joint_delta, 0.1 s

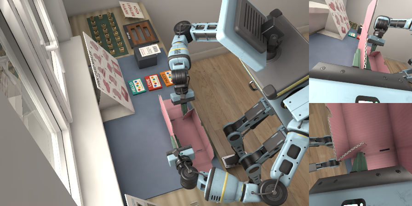R joints 96 47 -82 119 -99 63 -21, 430 -101 31, 0 47 -88, 100 -3 -1, 0. L joints 88 41 -65 82 -33 57 -80, 558 85 146, -5 -99 -14, -99 3 11, 2. Torso joints 359. Base. Camera 812 767 1326, -15 -60 -79, -95 30 -4

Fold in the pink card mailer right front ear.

R497475497512474503541501 L500500499501499498501498 B500500500
